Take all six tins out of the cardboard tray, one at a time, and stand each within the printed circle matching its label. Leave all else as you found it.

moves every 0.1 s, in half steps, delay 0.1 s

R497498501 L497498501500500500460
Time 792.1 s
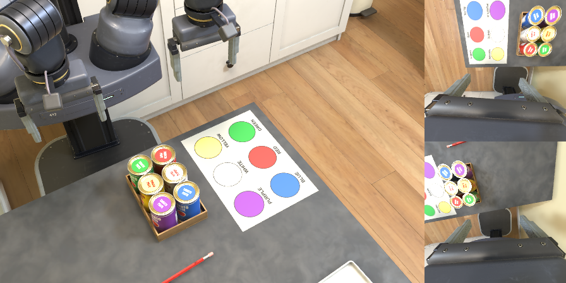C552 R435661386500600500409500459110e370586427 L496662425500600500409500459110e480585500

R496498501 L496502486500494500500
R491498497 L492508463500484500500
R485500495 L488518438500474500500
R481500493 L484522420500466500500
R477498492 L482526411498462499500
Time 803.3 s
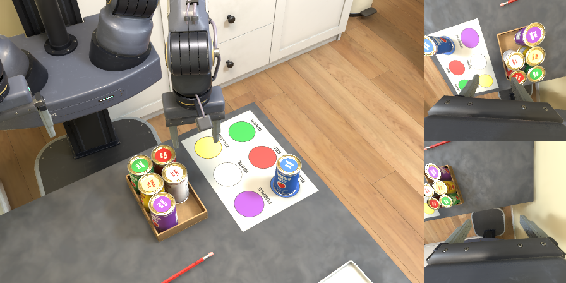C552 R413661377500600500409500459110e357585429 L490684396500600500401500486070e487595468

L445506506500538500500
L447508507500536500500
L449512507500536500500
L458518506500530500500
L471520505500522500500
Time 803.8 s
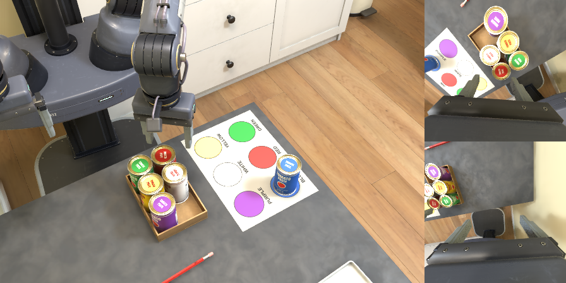C552 R413661377500600500409500459110e357585429 L476687397501600500402501520070e486594468

L484514503
L492506504500504500500
L497500501
hold
hold
hold
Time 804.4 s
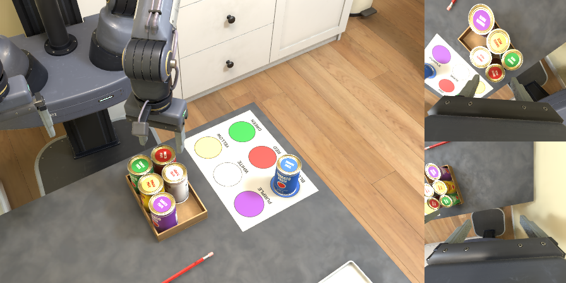C552 R413661377500600500409500459110e357585429 L473690398501600500404501527070e485594466

hold
hold
L499500502
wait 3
L499518502501500503500
L499538502
L499554502
L499558502
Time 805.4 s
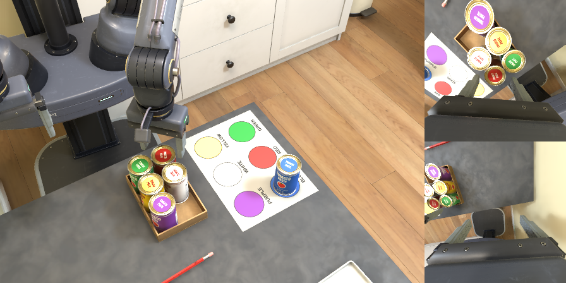C552 R413661377500600500409500459110e357585429 L473695397499600500404499527070e486596464

L501550503
L499538502
L499520502
hold
hold
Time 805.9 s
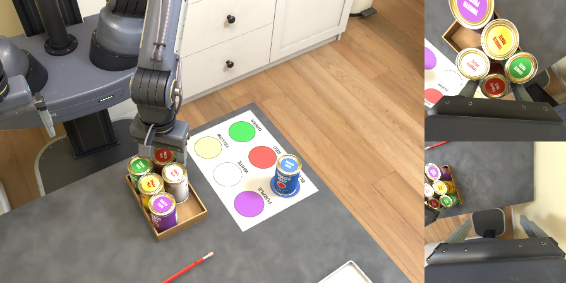C552 R413661377500600500409500459110e357585429 L474705398500600500404499527070e487599459

L499498502500500500470
hold
hold
hold
hold
hold
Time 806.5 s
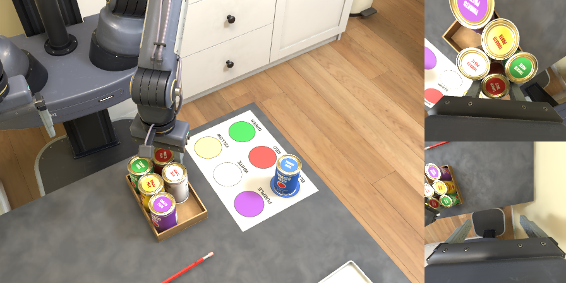C552 R413661377500600500409500459110e357585429 L474705398499600501404499527052e487599459

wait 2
L499472502
L499442502
L497410501
L497394501
L502382501
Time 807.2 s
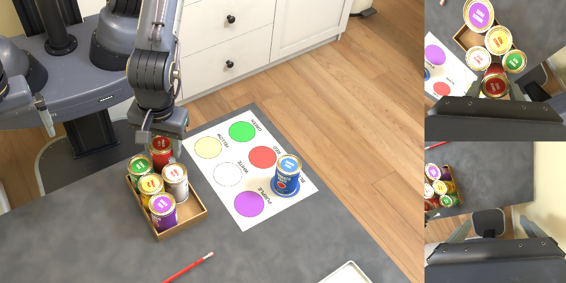C552 R413661377500600500409500459110e357585429 L473692398500600500404499527052e486596464

L509388503
L540410512
L576436520
L601468527
L609488528
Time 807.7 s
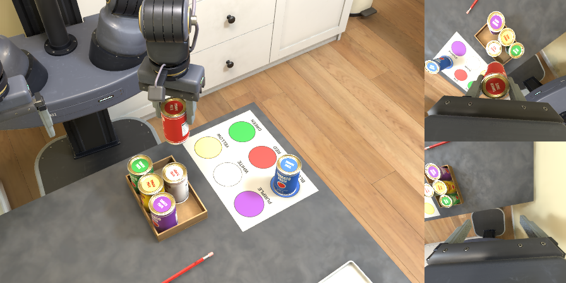C552 R413661377500600500409500459110e357585429 L484669400499600500404499527052e485591475

L611498528
L611502528
L609516528
L603534528e535520502
L589558523
